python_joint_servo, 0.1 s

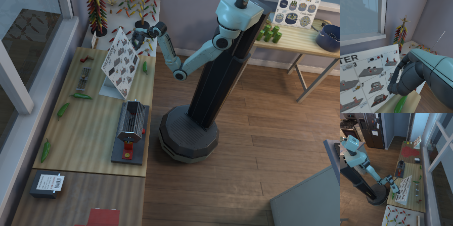R joints 64 21 131 -16 -109 43, 293 -500 233, 34 -17 -93, -37 -93 4, 33, tips 21 19 149, 20 88 150, 8 54 76, -14 51 67. Torso joints 600. Base. Camera 1215 464 1352, -50 -30 -81, -68 72 15
arm.servo_j([1.120, 0.374, 2.283, -0.281, -1.910, 0.754])
arm.gripper.move(0.033)
arm.move_thumb(0.021, 0.019, 0.149)
arm.move_index(0.020, 0.088, 0.150)
arm.move_middle(0.008, 0.054, 0.076)
arm.move_ring(-0.014, 0.051, 0.067)
torso.move(0.600)
base.move(0.000, 0.000, 0.000)

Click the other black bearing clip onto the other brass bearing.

arm.servo_j([1.043, 0.317, 2.349, -0.209, -1.924, 0.717])
arm.gripper.move(0.017)
arm.move_thumb(0.024, 0.060, 0.137)
arm.move_index(0.026, 0.048, 0.136)
arm.move_middle(0.008, 0.053, 0.076)
arm.move_ring(-0.014, 0.052, 0.067)
